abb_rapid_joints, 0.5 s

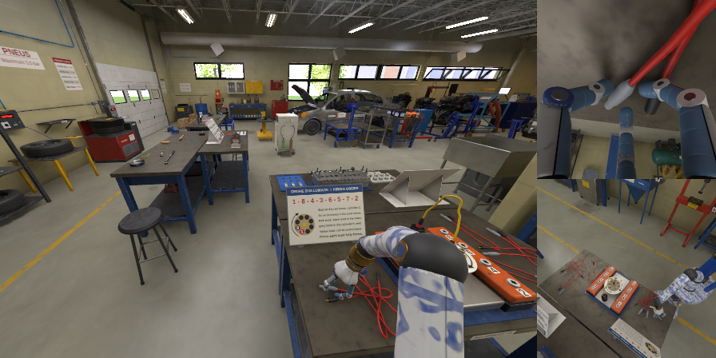R joints 13 45 9 95 17 51 162, 525 32 18, -12 35 -93, -99 -2 12, 34, tips 0 -25 146, 20 14 145, -23 13 146. Torso joints 559. Base. Camera 27 173 753, 86 22 -46, 25 -97 0
MoveAbsJ [13.1,44.7,9.1,95.5,17.2,50.8,162.1], vmax, fine, tool0;
g_MoveTo 34.4;
Set_thumb [0.0,-25.3,145.9];
Set_index [19.5,13.5,144.6];
Set_middle [-23.1,13.1,146.5];
Set_torso [558.6];
Set_base [0.0,0.0,0.0];

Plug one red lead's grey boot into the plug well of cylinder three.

MoveAbsJ [13.2,45.2,9.4,95.5,17.5,50.3,161.8], vmax, fine, tool0;
g_MoveTo 9.2;
Set_thumb [0.0,-11.6,144.9];
Set_index [8.3,4.5,144.2];
Set_middle [-8.4,5.1,144.2];
Set_base [0.0,0.1,0.0];
